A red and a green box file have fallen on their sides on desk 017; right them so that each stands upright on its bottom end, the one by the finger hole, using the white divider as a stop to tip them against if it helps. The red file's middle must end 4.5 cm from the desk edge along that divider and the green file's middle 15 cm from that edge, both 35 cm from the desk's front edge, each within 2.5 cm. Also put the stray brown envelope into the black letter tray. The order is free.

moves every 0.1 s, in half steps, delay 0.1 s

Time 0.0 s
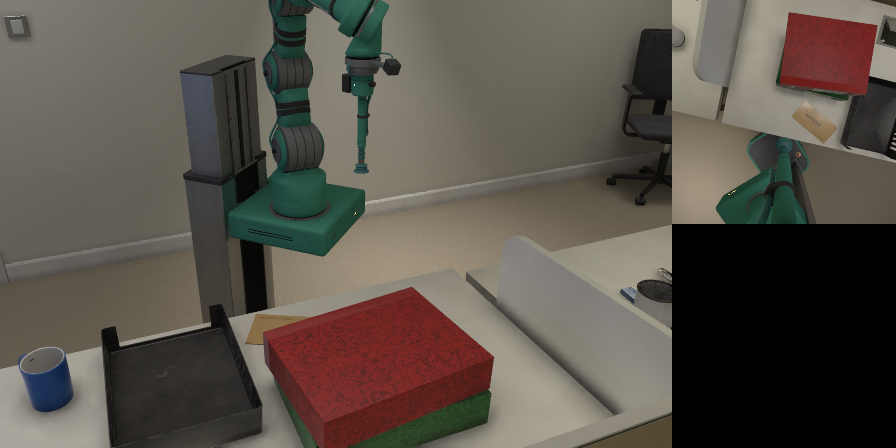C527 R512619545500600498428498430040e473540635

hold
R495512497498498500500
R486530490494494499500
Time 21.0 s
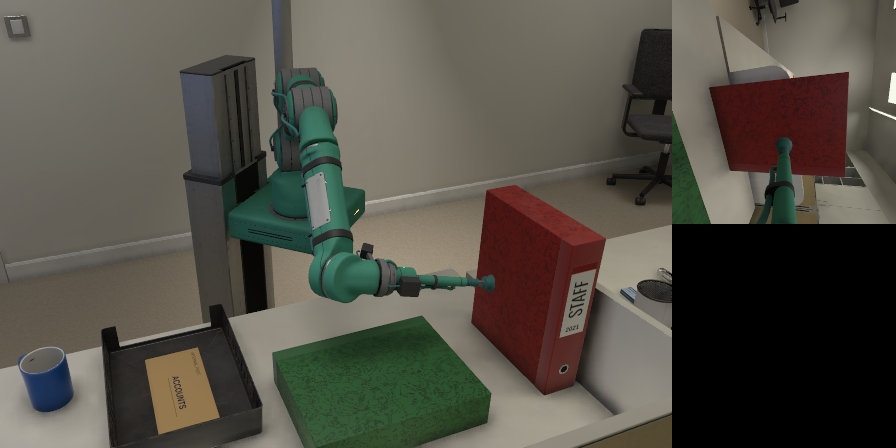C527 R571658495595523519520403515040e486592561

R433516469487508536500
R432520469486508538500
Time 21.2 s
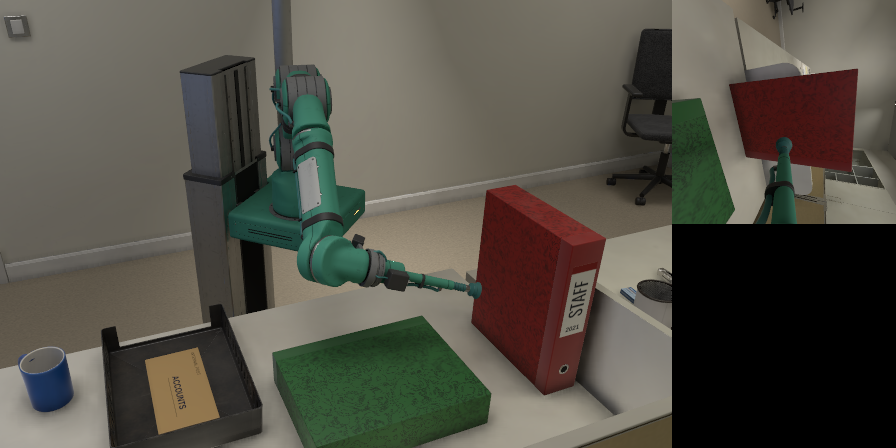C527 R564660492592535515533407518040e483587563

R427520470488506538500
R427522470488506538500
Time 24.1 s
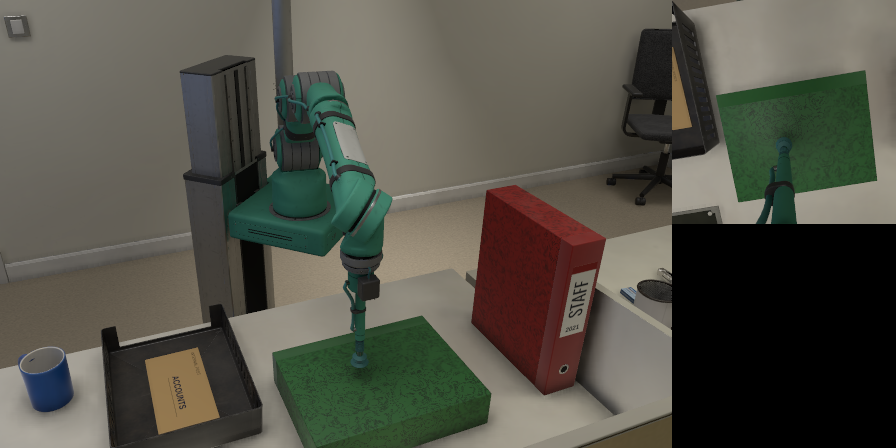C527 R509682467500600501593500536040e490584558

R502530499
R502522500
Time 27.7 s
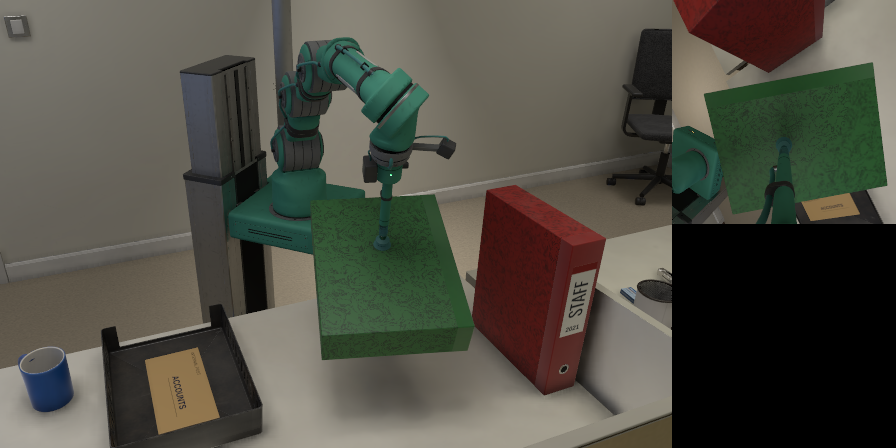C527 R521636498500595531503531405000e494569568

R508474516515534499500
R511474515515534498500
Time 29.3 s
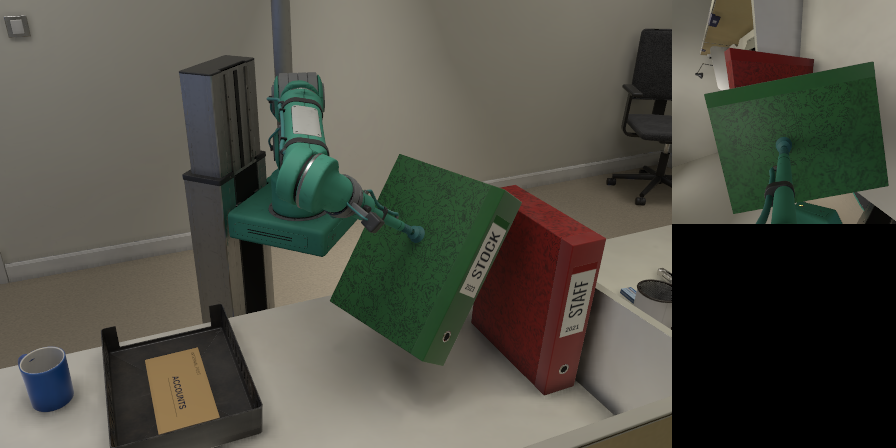C527 R538633499565556551456583466000e481583557

R540518487519520474500
R540520487517518471500
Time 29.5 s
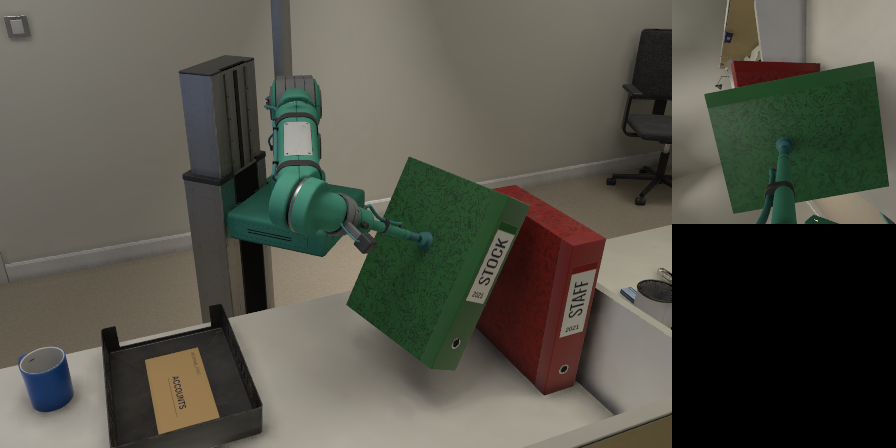C527 R542636498574546549462589475000e479586556

R540524487518516469500
R542524490518514467500
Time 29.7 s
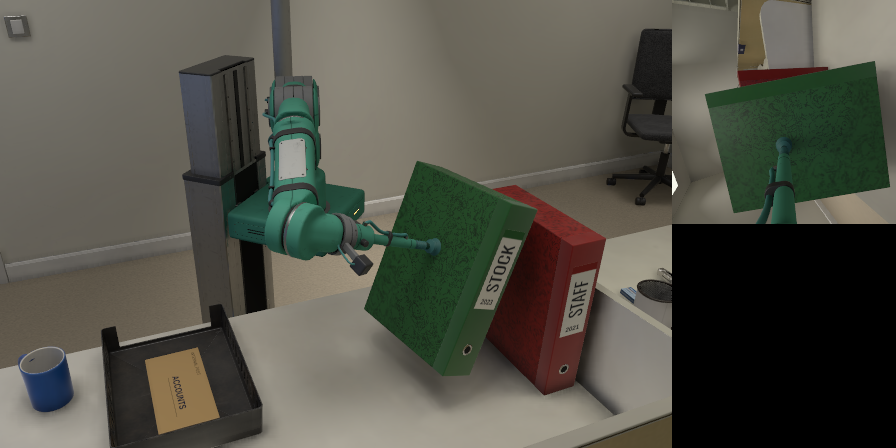C527 R546639496582534546471594483000e478590555

R542526490518514467500
R542530490516512467500
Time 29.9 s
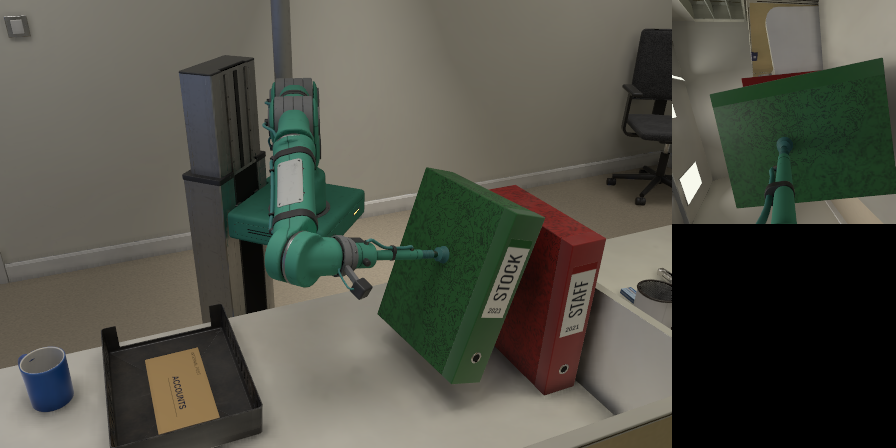C527 R550642495587521544482598491000e478594553

R541530492517510465500
R539528493517508463500
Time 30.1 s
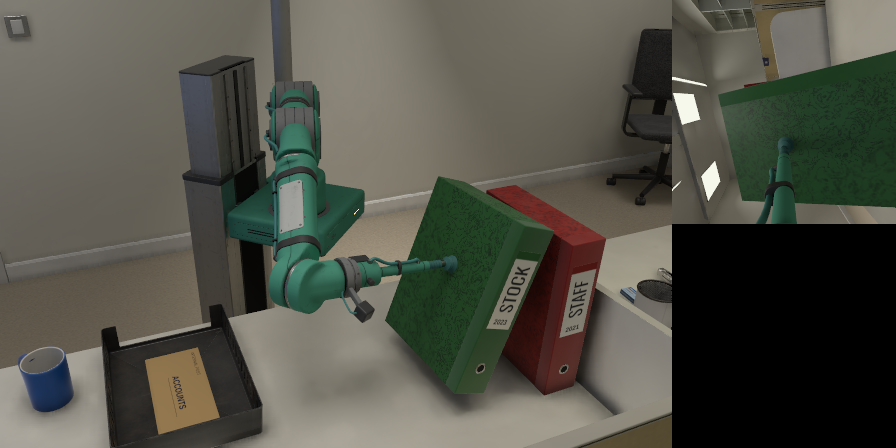C527 R554646493591508541493600496000e479600552

R534528496517508463500
R530526497514506468500
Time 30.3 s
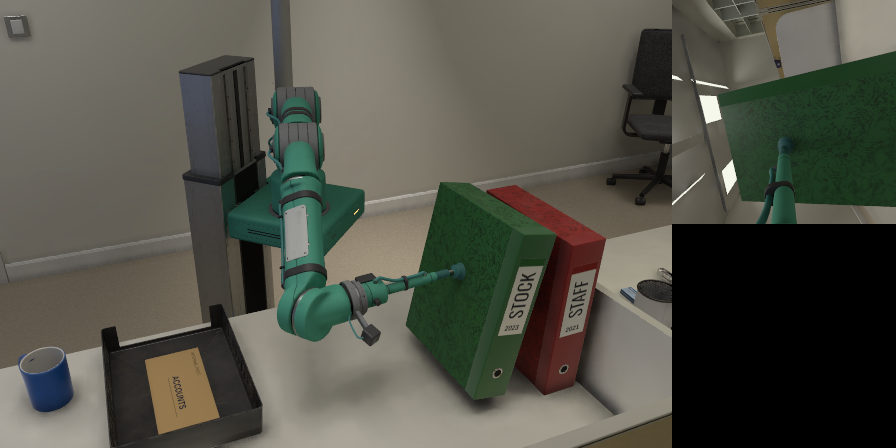C527 R558649492592493538506600503000e480607549

R523520498510504476500
R515508499505502487500
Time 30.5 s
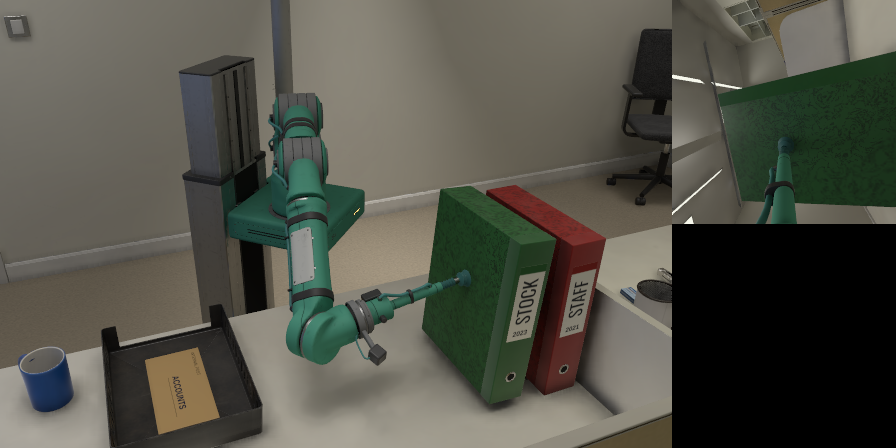C527 R560652492591482536517598507000e482615547

R506500501
Re499522514
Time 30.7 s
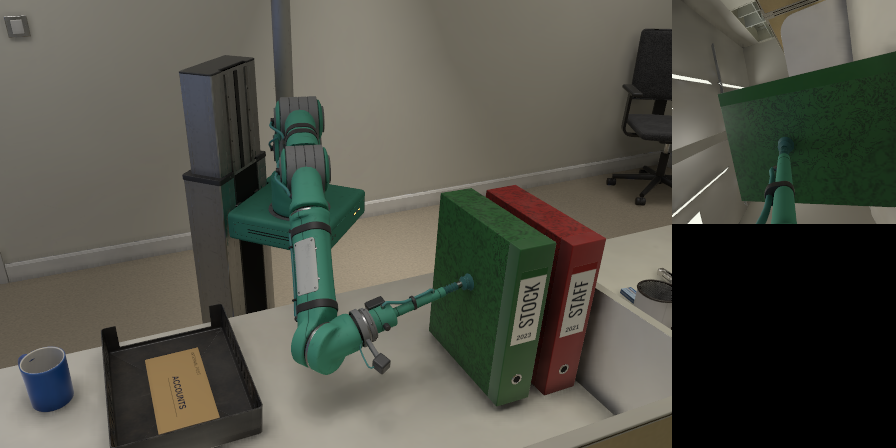C527 R561653492591479535520598508000e483618546

hold
hold
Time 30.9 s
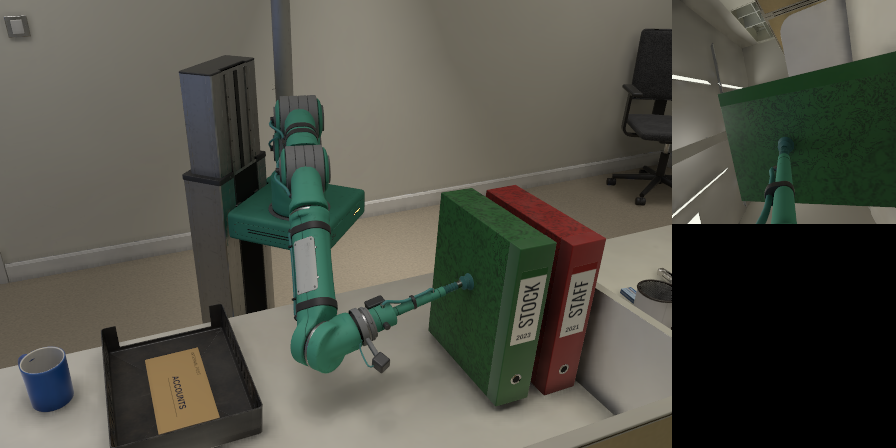C527 R561653492591479535519598508000e483619547

R503496503
R505498505503500495500
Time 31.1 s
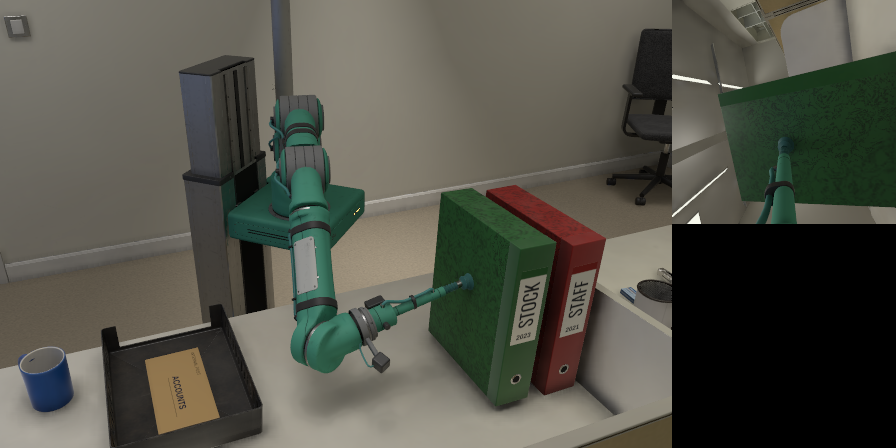C527 R561653492591479535519598508000e483619547

R509502506
R511504507
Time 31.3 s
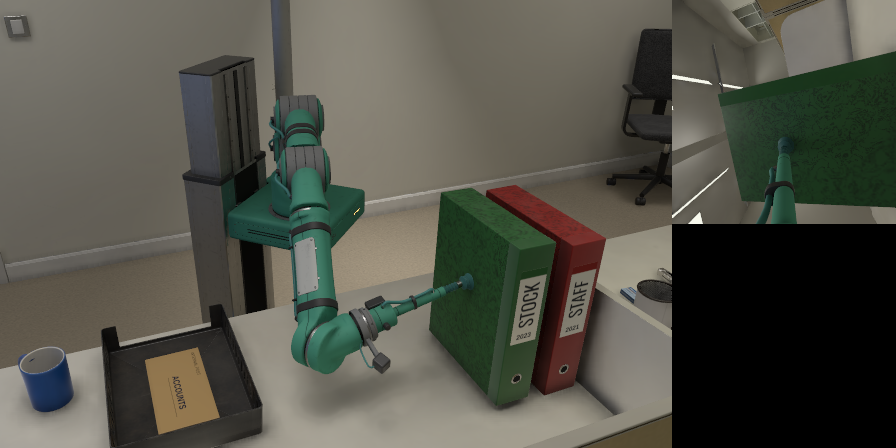C527 R562653492591478535520598509000e483619547

R511504507503500497500
R511502507503500495500
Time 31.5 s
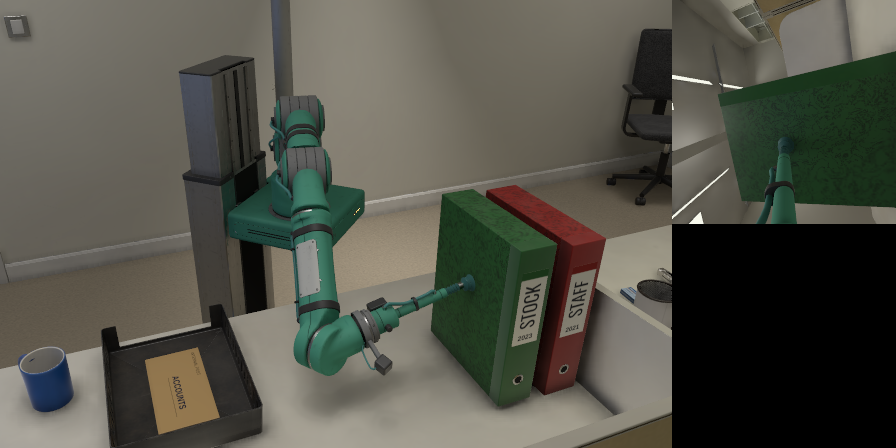C527 R562654493591478535520597509000e484620547

R507504504
R503506503
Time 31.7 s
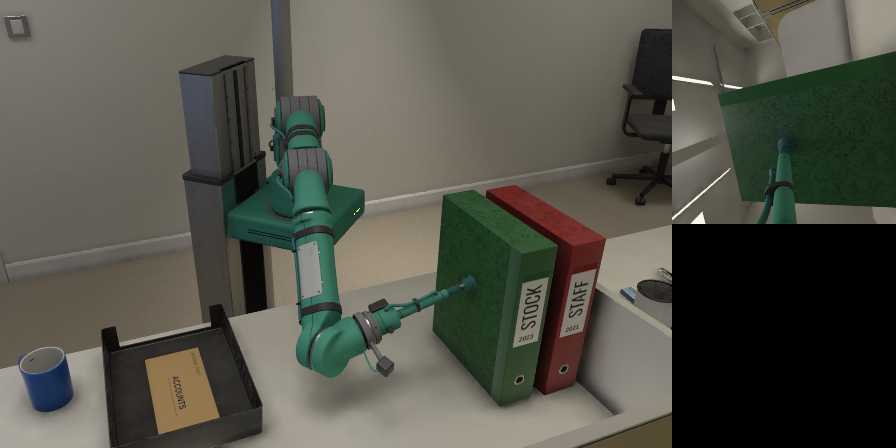C527 R563655493591476535522597510000e484621547

R501506502501500496500
R504506501
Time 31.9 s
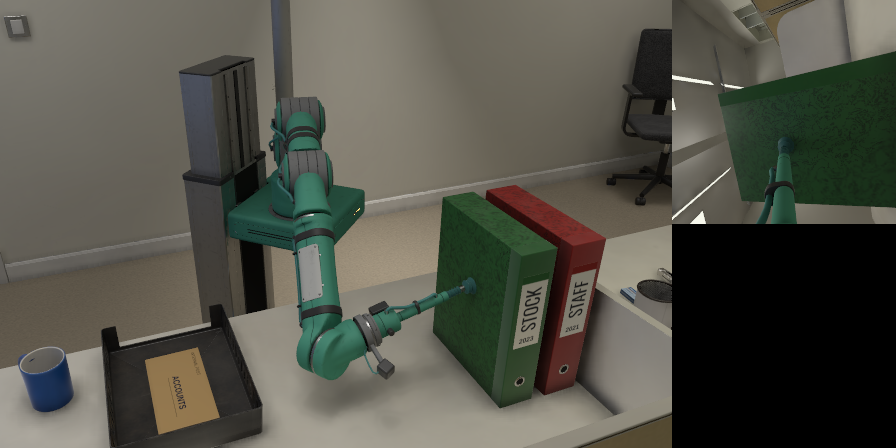C527 R563656493591476535522597510000e484622547

R503510503
R503496503
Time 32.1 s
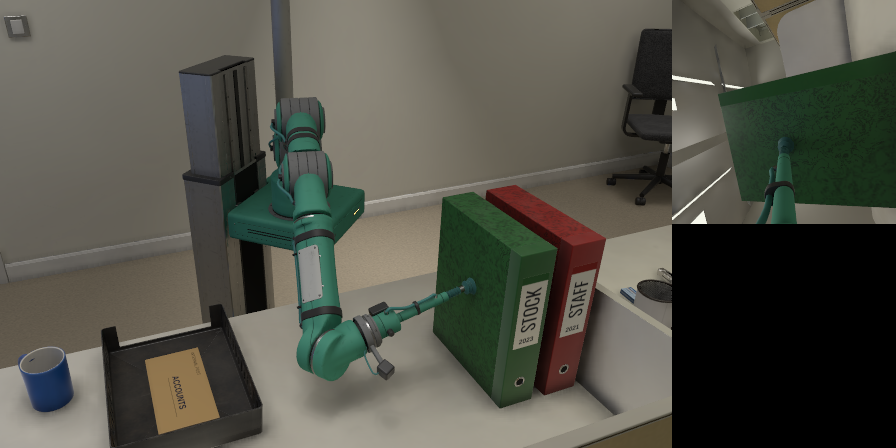C527 R563656493591476535522597510000e484622547

hold
hold
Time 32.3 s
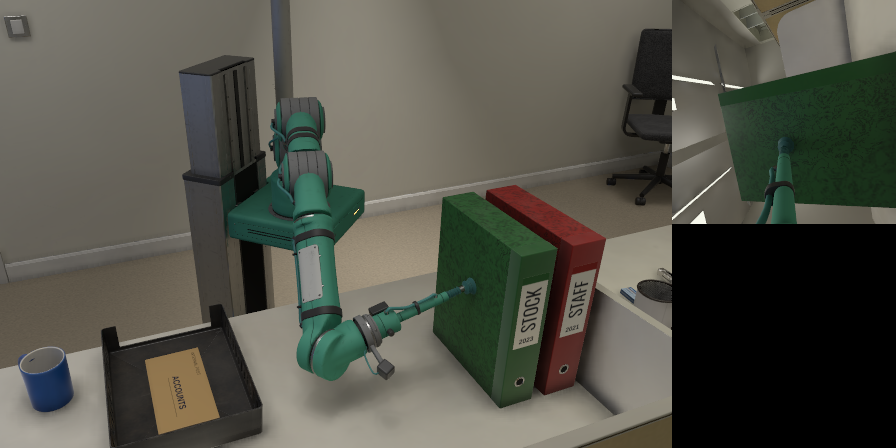C527 R563656493591476535522597510000e484622547

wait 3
R502500500500500498530
hold
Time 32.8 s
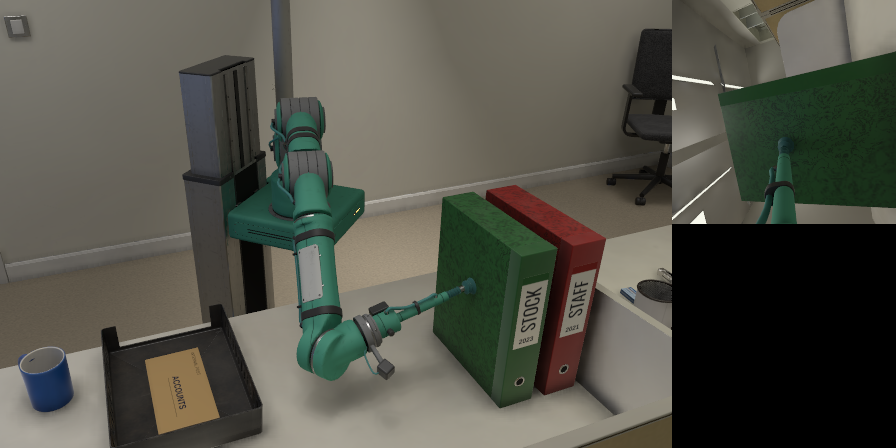C527 R563656493591476535522597510000e484622547

hold
R503500503
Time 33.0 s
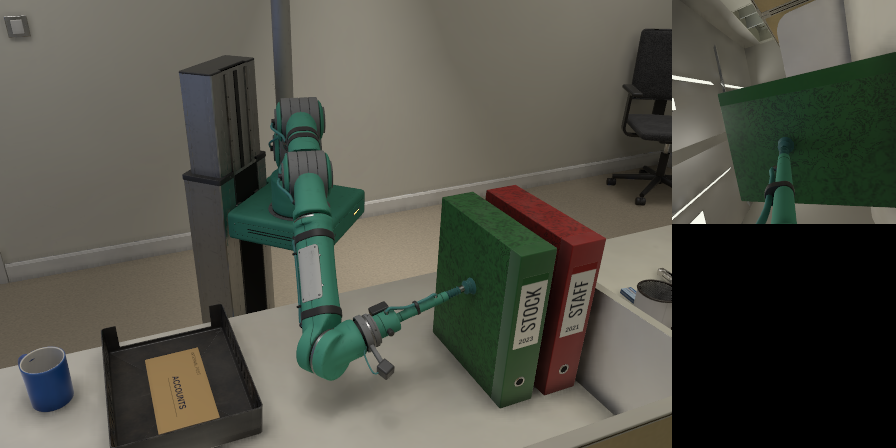C527 R563656493591476535522597510000e484622547

R503500503
hold
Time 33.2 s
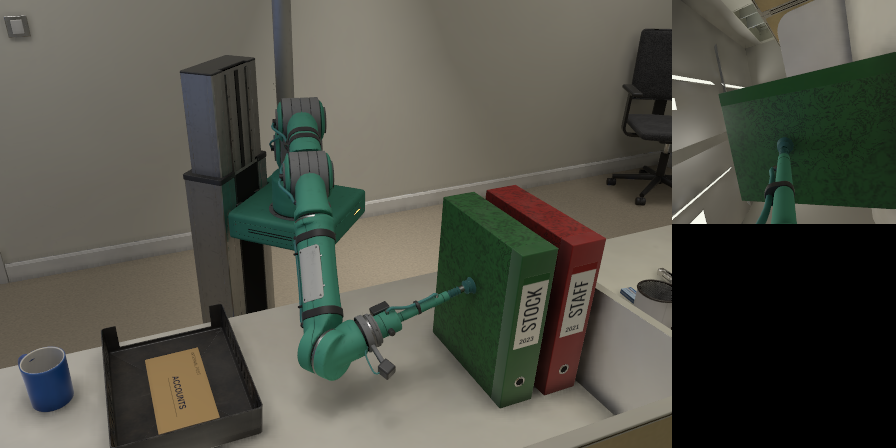C527 R564656493591476535522597510040e484622547

hold
hold
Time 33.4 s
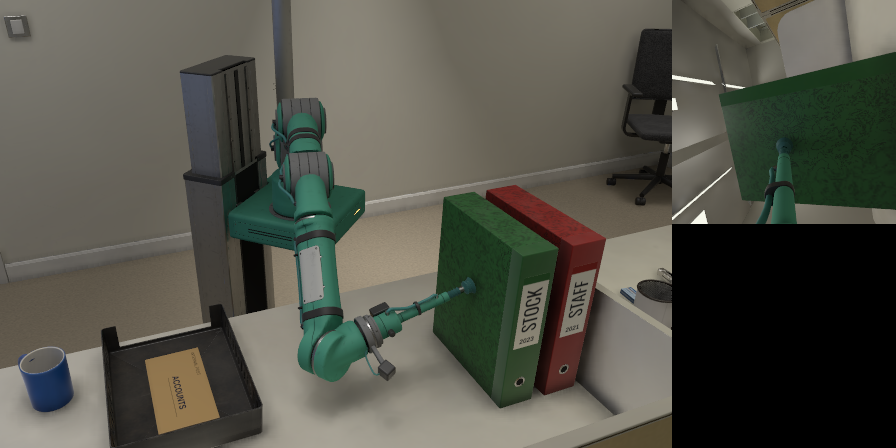C527 R563656493590475535523597510040e484623547

R496498501499502504500
R486498497496508516500
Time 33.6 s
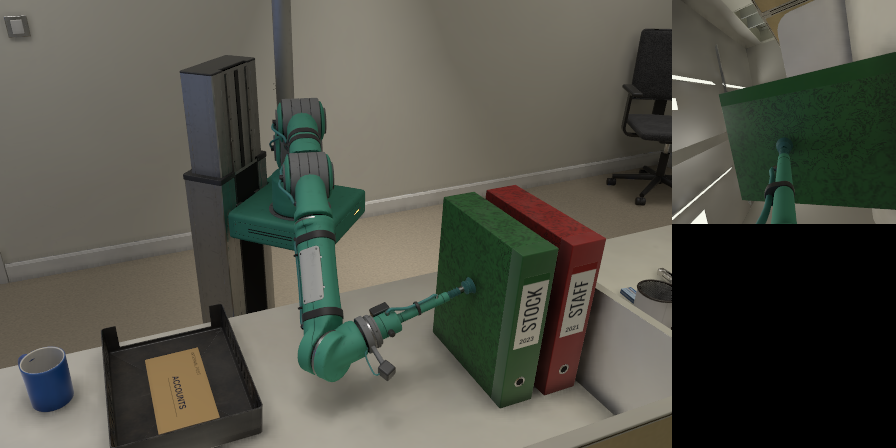C527 R563657493591476535522597510040e484623547

R475492492494512525500
R466486489492514531500
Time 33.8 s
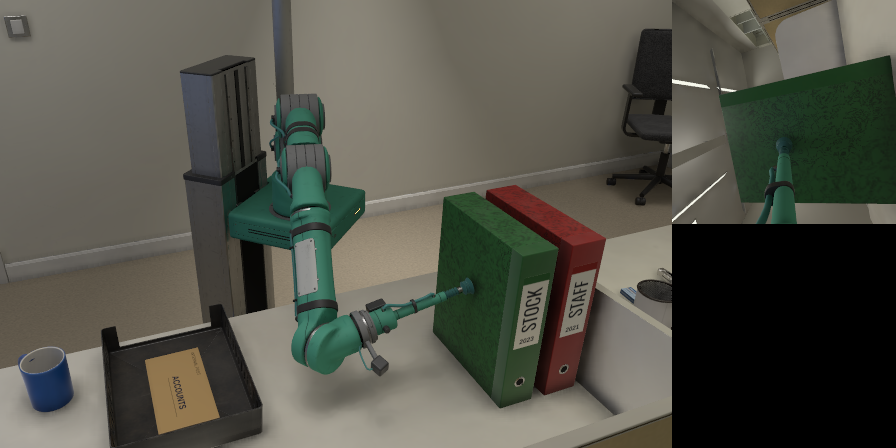C527 R562656492593482531516598508040e483619548

R458482486491514535500
R452478484489514534500
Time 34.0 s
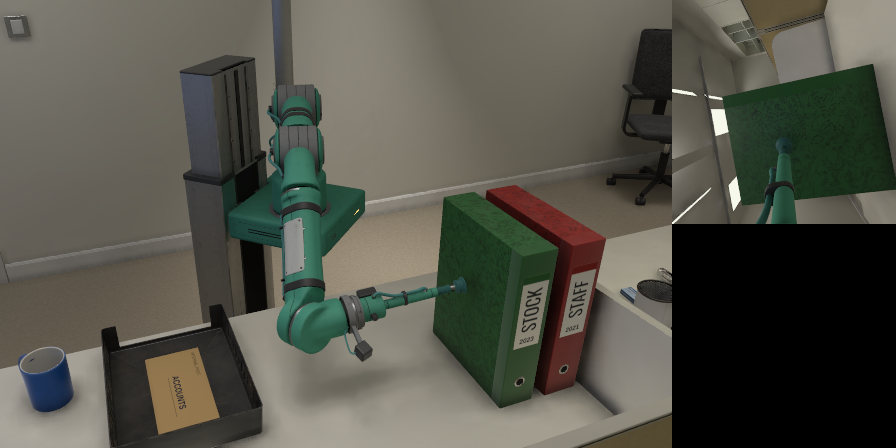C527 R558655491596494526505600505040e480609551

R451474482489516534500
R451470482491516537500
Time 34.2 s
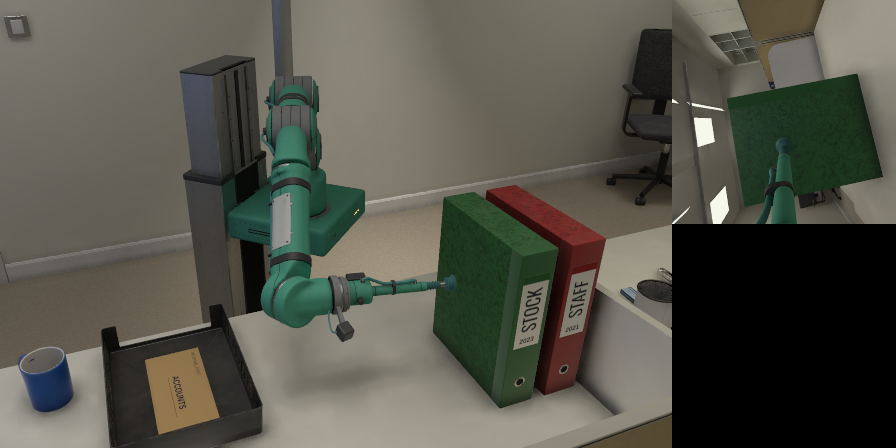C527 R552653489598507520493600501040e476600555

R452468484491516537500
R454470485491514537500
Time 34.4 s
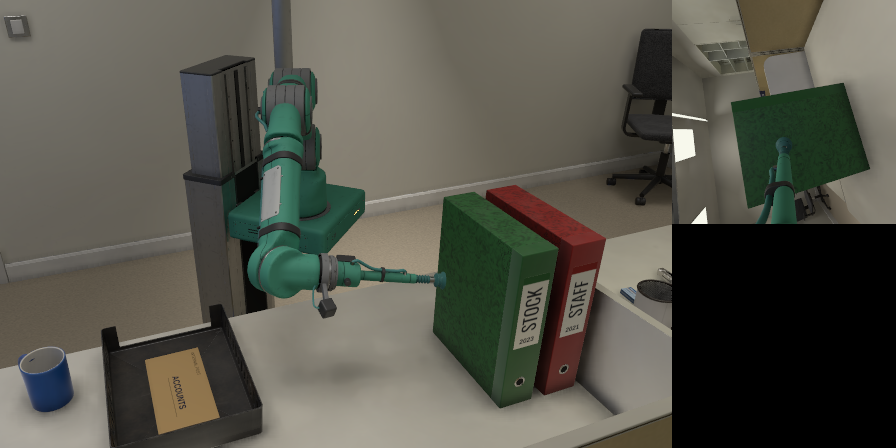C527 R547650487597521513479598499040e474590560

R460472486491514535500
R468476488492514531500
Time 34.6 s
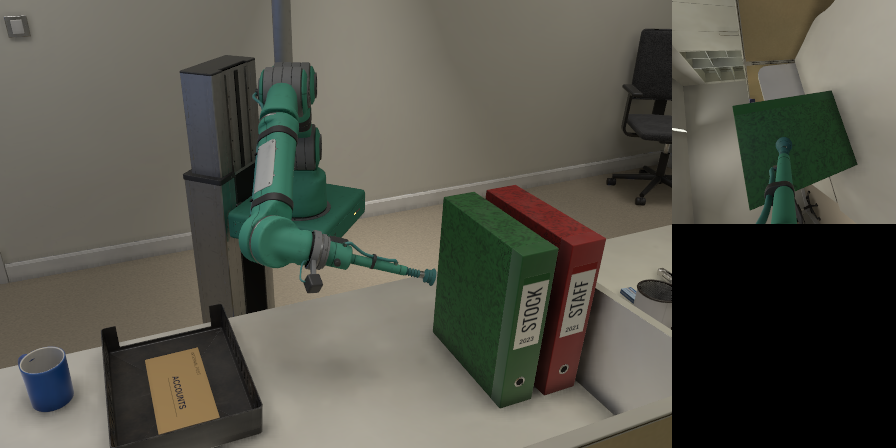C527 R542647485594533507467594497040e472582566

R477482492494510523500
R491490496497504514500
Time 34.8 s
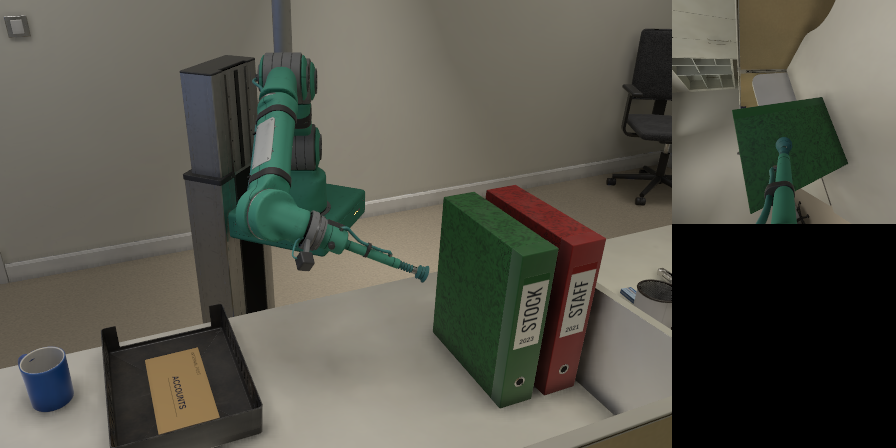C527 R539644484590543501457590497040e472576571

R498498500
hold
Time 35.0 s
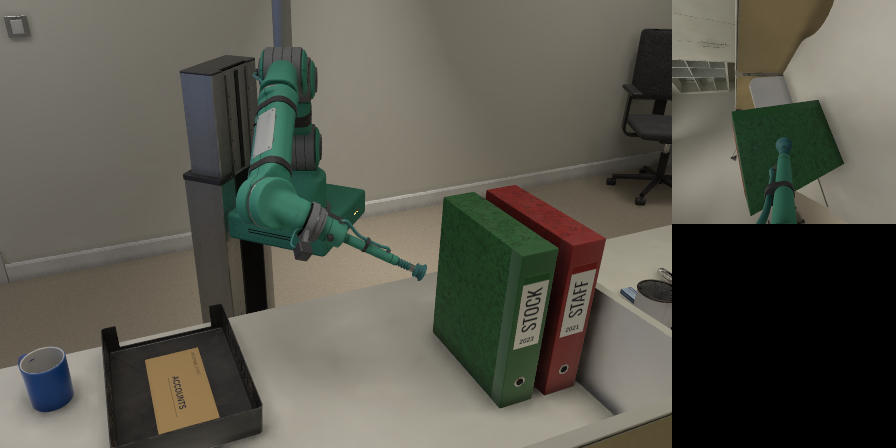C527 R538644483589546500454589496040e472574573

hold
hold
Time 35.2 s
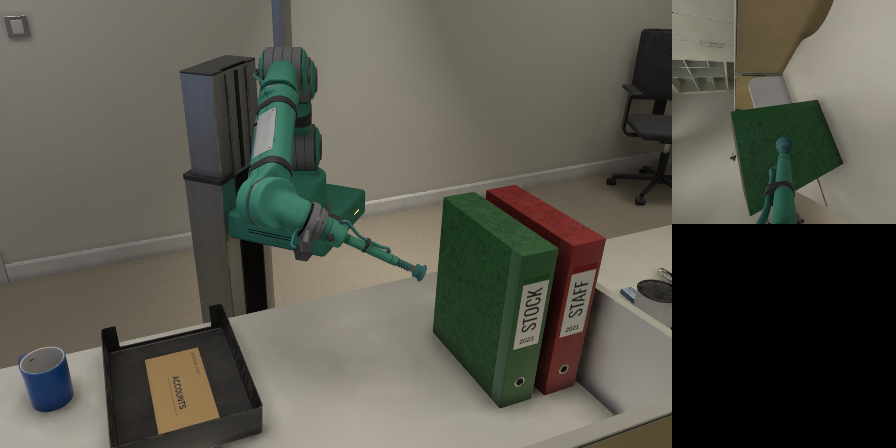C527 R538644483589547500453588496040e472574573

hold
hold
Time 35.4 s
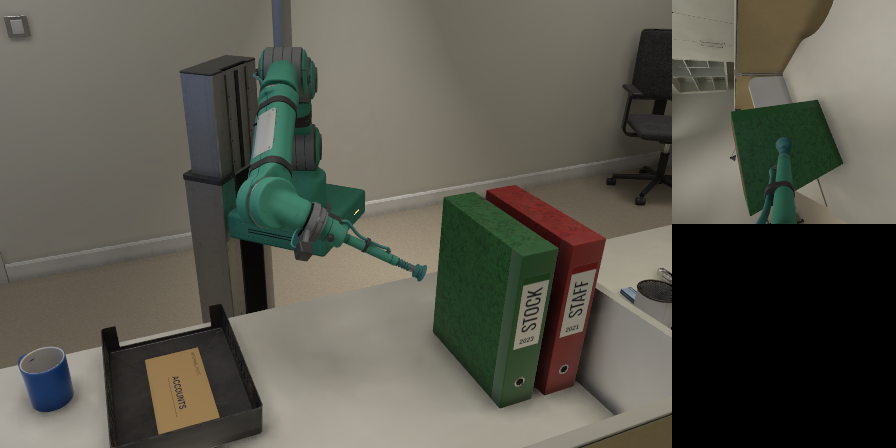C527 R538644483588547500453588496040e472574573

hold
hold
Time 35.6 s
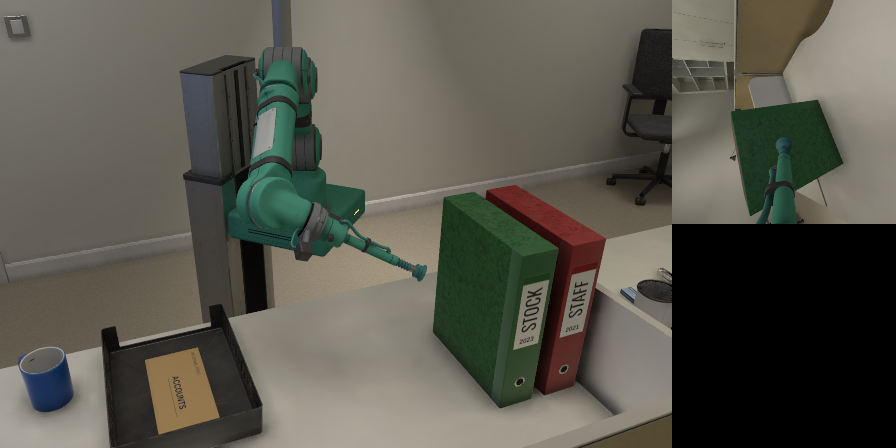C527 R538644483589547500453588496040e472574573

hold
hold
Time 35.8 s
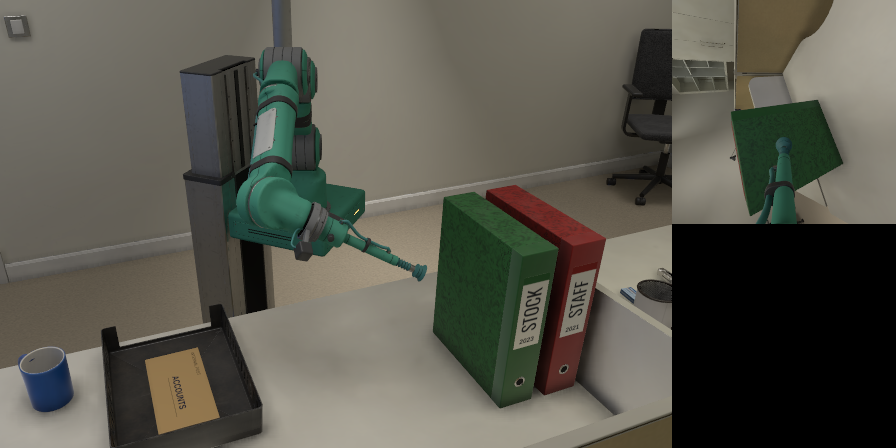C527 R538644483589547500453588496040e472574573

done
